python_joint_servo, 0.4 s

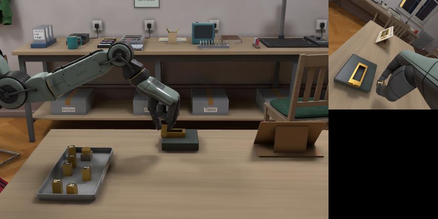R joints -2 34 80 -5 -77 13, 792 31 96, 1 6 -100, 98 -18 0, 4, tips 20 38 148, 22 69 150, 8 54 76, -14 52 67. Torso joints 613. Base. Camera 825 -1101 550, -3 94 -33, 100 3 -1
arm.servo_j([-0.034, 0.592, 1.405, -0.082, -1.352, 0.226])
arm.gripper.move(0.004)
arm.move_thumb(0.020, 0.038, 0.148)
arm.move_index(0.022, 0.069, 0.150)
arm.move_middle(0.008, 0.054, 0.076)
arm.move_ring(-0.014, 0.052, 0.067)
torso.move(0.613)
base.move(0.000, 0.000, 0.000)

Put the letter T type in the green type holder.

arm.servo_j([0.057, 0.601, 1.327, 0.266, -1.254, 0.175])
arm.gripper.move(0.000)
arm.move_thumb(0.022, 0.059, 0.142)
arm.move_index(0.025, 0.048, 0.142)
